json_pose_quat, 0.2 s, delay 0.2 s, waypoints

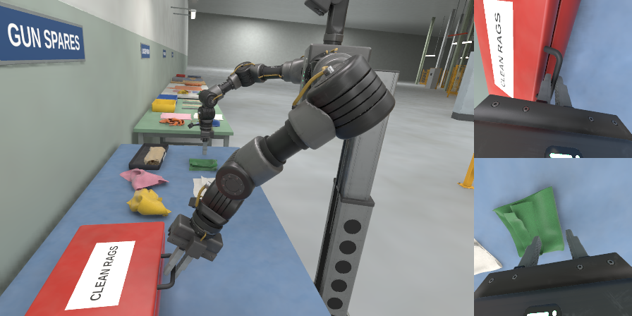R 587 -351 871, 0 0 -100, 23 -97 0, 49. L 382 616 900, 48 17 -86, -81 -30 -51, 10. Base. Camera 179 1121 1351, 15 -94 -32, -98 -18 7
{"right": {"position": [0.587, -0.351, 0.871], "rotation": [0.002, -0.993, -0.117, 0.000], "gripper": 0.049}, "left": {"position": [0.382, 0.616, 0.900], "rotation": [0.214, -0.790, 0.554, -0.152], "gripper": 0.010}, "base": [0.000, 0.000, 0.000]}

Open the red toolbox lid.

{"right": {"rotation": [-0.001, -0.994, -0.113, -0.003]}, "left": {"position": [0.383, 0.616, 0.921], "rotation": [0.212, -0.787, 0.559, -0.152], "gripper": 0.000}, "base": [0.001, 0.000, 0.000]}
